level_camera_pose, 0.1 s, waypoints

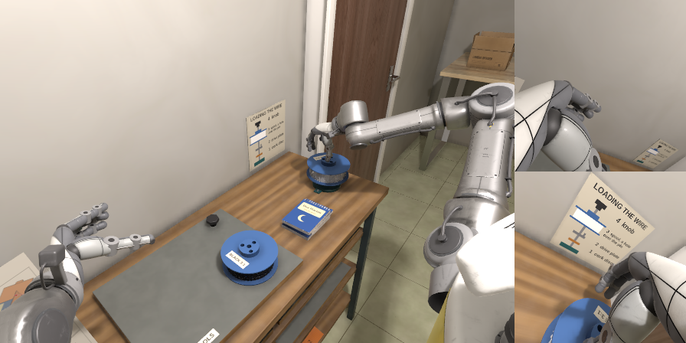R 202 581 1019, -2 99 14, -53 -13 84, 65, tips 12 10 134, 26 92 136, 6 92 135, -11 43 71. L -247 365 417, 52 26 81, 84 0 -54, 104, tips 9 10 133, 25 -112 135, 7 -113 135, -11 -113 131. Base. Camera 1599, -2 54 84, 100 4 0
R551645505498599514447487584065t500500500i500500500m500500500r500500500 L438591354552526581584500446104t500500500i500500500m500500500r500500500 B500500500

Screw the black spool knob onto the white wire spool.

R534644495486593535438464570064i500499499m501499500r500500501
